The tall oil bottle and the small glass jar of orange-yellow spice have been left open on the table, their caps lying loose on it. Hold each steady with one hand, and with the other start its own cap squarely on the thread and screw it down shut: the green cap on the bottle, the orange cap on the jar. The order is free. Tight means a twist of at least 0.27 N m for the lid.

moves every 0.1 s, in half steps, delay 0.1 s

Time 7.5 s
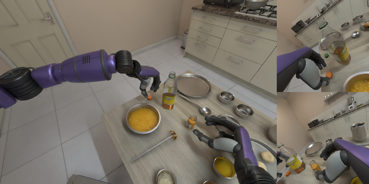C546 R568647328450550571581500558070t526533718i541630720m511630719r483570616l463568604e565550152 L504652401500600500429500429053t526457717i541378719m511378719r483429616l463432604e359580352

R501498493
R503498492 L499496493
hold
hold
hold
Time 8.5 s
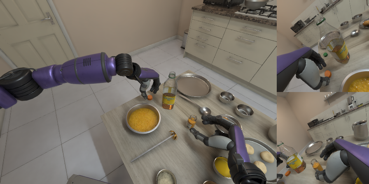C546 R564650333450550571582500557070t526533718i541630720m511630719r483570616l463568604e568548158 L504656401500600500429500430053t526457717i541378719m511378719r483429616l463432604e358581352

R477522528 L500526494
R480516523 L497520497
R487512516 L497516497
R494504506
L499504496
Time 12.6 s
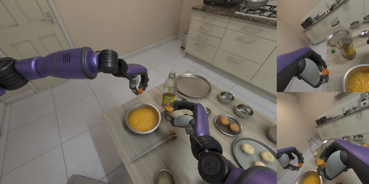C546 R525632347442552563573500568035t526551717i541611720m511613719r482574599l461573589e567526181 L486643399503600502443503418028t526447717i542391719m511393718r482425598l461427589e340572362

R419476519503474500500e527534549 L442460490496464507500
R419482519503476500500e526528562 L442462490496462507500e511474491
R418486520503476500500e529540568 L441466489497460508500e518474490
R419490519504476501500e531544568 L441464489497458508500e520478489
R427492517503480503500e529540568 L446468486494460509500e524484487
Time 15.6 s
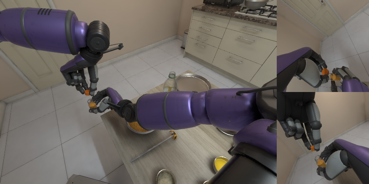C546 R416645370413549500501501600035t526551717i541611720m511613719r482574599l461573589e559543275 L416617375486596475587500452028t526447717i542391719m511393718r482425598l461427589e343520341

R503498500 L501508493497500503500
hold
L499498499
hold
L497498497501500499500
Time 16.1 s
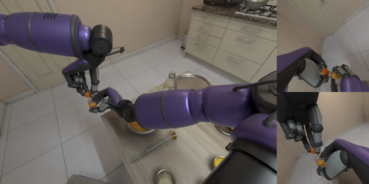C546 R416645371413550501502501600035t526551717i541611720m511613719r482574599l461573589e558541276 L416619374485595473588500452028t526447717i542391719m511393718r482425598l461427589e345522342

hold
R497496497
L500498497
R497496497
Rt504524494i498486496r500501499
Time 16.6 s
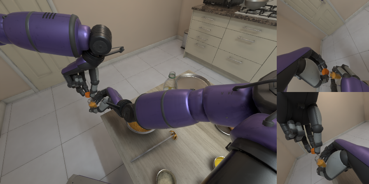C546 R416645371413550501502500600035t526551717i541611720m511613719r482574599l461573589e557541276 L416619374485595473588500452028t526447717i542391719m511393718r482425598l461427589e345521342

hold
hold
hold
Lt502477494
hold
hold
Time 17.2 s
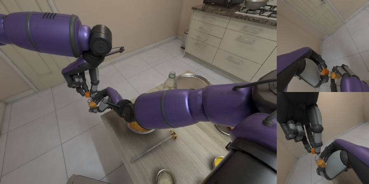C546 R416645371413550501502500600035t527550717i541611720m511613719r483575598l461573589e557541276 L416619374485595473588500452028t526447717i542391719m511393718r482425598l461427589e345521342

hold
L500502497
L500508497
L500512497
L499510499e511536517
L499508499e509536517
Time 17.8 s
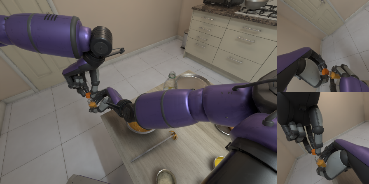C546 R416645371413550501502500600035t527550717i541611720m511613719r483575598l461573589e557541276 L416621374485595473588500452028t526447717i542392719m511393718r482425598l461427589e345522342

L499510496e510534516
L500512494
L500510497
L499510499
L499510499e511534514
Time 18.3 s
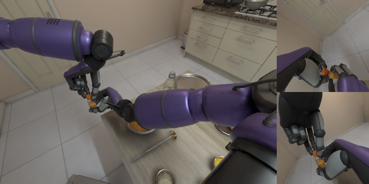C546 R416645371413550501502500600035t527550717i541611720m511613719r483575598l461573589e557540276 L416624374485595473588500452028t526447717i542392719m511393718r482425598l461427589e345525344

L499508496e506536517
L497506494e509532514
L496506493e507524510
Rt502524494 L497502492
L496500490
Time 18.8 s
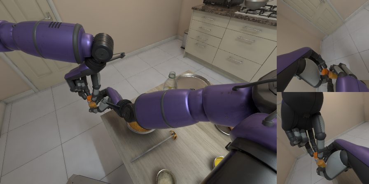C546 R416645371413550501502501600035t527550717i541611720m511613719r483575598l461573589e557540276 L415626373485595473588500452028t526447717i542392719m511393718r482425598l461427589e344528346

L494500489
L494502489506500497500e493522516
L493502487516500490500e472518526
L490502484524500487500e461520531
L491502483530500484500e453530538
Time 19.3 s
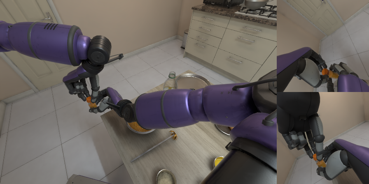C546 R416645371413550501502500600035t526550718i541611719m511612719r483575598l461573589e557540276 L415627371488597479588500452028t526447717i542392719m511393718r482425598l461427589e339527348

L494504486525500486500e463538537
L496508490516498490500e482536527
L499508496507498496500e493538521
L501506499e503544520
Le510540516
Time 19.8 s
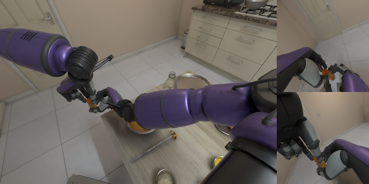C546 R416645371414550501502500600035t526550718i541611719m511613719r483575598l461573589e557540276 L414629370501600501587500451028t526447717i542392719m511394718r482425598l461427589e330530355

hold
R497496497
hold
L499500499
hold
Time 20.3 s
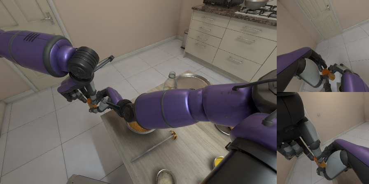C546 R416645371413550501502501600035t526550718i541611719m511613719r483575598l461573589e557540276 L414630370500600500588500452028t526447717i542392719m511393718r482425598l461427589e330533356

Lt504477494i497514496m500508497
L499498499
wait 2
L499500499500504500500
L499500499500522500500
L499500499500546500500
